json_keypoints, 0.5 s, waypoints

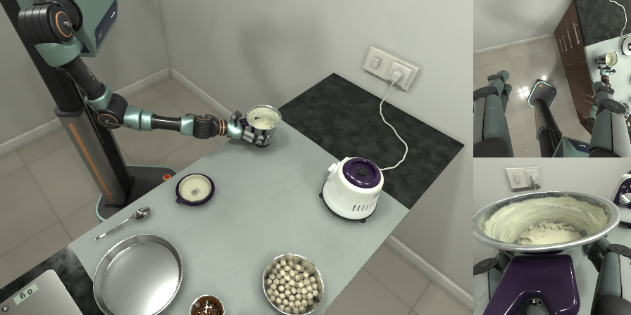R 680 -151 84, 94 25 -22, 25 -97 0, 95, tips 0 -61 146, 12 53 147, -12 50 147. L 300 329 535, 40 -6 -91, 40 -88 23, 126, tips 0 75 145, 12 -74 147, -12 -74 147. Camera 606 -1009 940, -2 64 -77, 100 5 2
{"right": {"points": [566.6, -180.9, 110.7, 665.2, -95.4, 84.1, 694.4, -207.1, 84.2], "thumb": [0.0, -61.1, 146.0], "index": [11.5, 52.8, 147.2], "middle": [-11.5, 50.2, 147.0]}, "left": {"points": [252.6, 336.3, 644.9, 329.9, 264.5, 552.2, 271.0, 393.8, 518.0], "thumb": [0.0, 75.1, 145.4], "index": [11.5, -74.1, 146.5], "middle": [-11.5, -74.1, 146.5]}}

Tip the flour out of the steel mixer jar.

{"right": {"points": [526.1, -235.8, 141.2, 635.9, -166.7, 130.4, 652.2, -266.1, 129.5], "thumb": [0.0, -21.5, 143.8], "index": [11.5, 20.2, 143.4], "middle": [-11.5, 17.6, 142.1]}, "left": {"points": [251.2, 336.3, 645.0, 328.8, 264.6, 552.3, 269.9, 393.8, 518.2]}}
